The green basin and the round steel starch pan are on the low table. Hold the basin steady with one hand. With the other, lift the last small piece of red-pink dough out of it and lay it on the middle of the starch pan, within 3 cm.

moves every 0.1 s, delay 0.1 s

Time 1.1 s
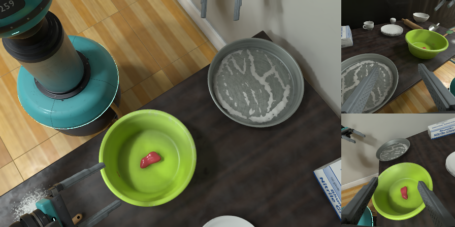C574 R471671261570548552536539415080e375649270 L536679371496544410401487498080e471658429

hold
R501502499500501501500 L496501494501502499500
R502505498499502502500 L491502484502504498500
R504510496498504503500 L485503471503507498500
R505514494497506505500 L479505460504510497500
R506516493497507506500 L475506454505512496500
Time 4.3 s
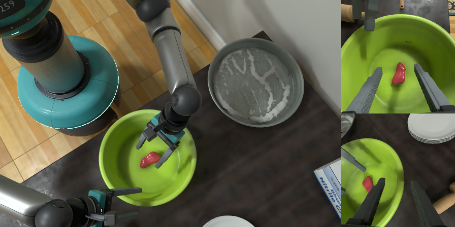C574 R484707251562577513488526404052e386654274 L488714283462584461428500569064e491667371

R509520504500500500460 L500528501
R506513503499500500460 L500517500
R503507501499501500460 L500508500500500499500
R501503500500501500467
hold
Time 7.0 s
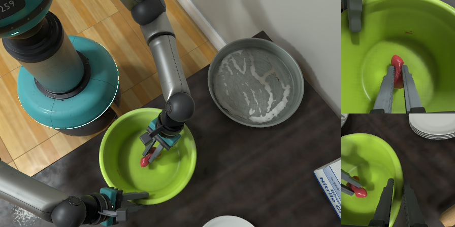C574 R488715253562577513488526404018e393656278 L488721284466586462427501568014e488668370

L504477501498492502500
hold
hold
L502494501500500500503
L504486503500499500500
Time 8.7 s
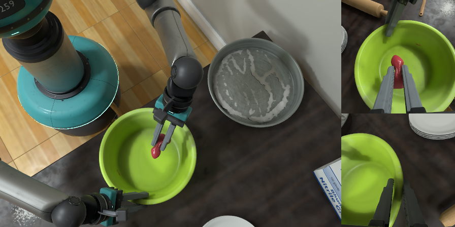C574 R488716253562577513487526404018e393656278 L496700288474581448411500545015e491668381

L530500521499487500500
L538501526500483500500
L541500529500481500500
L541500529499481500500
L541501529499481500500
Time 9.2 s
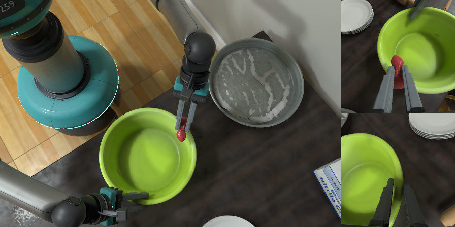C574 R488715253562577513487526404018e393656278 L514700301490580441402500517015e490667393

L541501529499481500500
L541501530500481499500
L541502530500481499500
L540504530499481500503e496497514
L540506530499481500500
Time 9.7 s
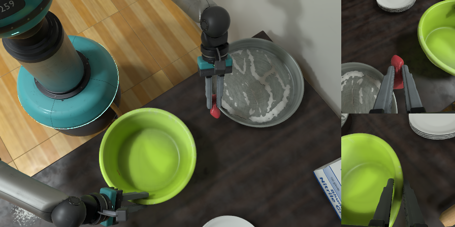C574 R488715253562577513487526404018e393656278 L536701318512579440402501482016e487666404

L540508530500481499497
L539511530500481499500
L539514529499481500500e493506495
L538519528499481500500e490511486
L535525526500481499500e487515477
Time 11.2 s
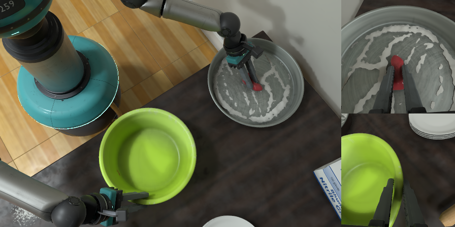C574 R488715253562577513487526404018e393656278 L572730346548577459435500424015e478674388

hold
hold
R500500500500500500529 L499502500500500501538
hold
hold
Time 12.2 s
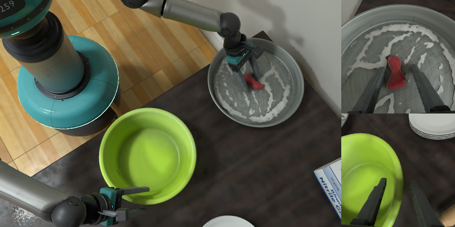C574 R488715253562577513487526404047e393656278 L571731346548578459435499424053e478674388

R495485497 L496484504
R490473494 L492473508
R485463491 L487463511e484504509
R481459491 L482460515500500499500e481505507
R480462493 L481463517e482505508
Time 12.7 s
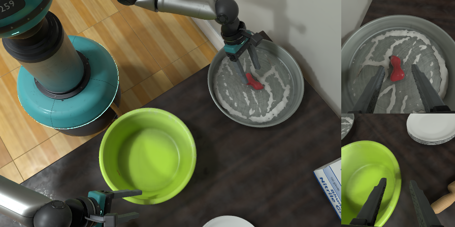C574 R482702250562577513487526404047e386653274 L567717349548577459435500424053e474675392

R483470495 L484471515e486504501
R488480496 L489481510e491503497
R494489497 L494489505e496501498
R498496500
hold
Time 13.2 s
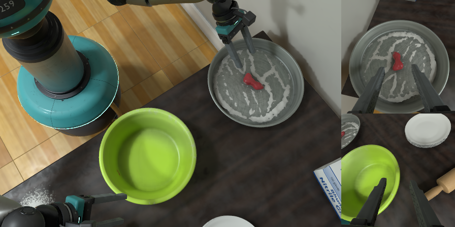C574 R476690248562577513488526404047e378649270 L560706355549577459435500424053e467677393

hold
hold
hold
hold
hold
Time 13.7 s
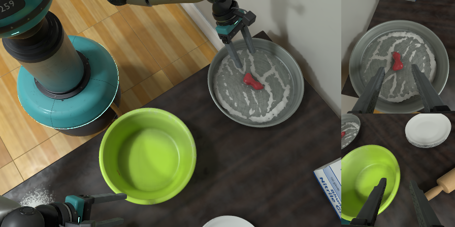C574 R476690248562577513488526404047e378649270 L560706355549577459435500424053e467677393

hold
hold
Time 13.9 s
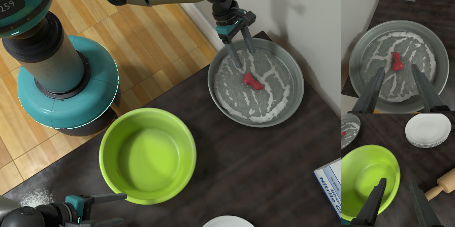C574 R476690248562577513488526404047e378649270 L560706355549577459435500424053e467677393

hold
hold
hold
hold
hold
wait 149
done
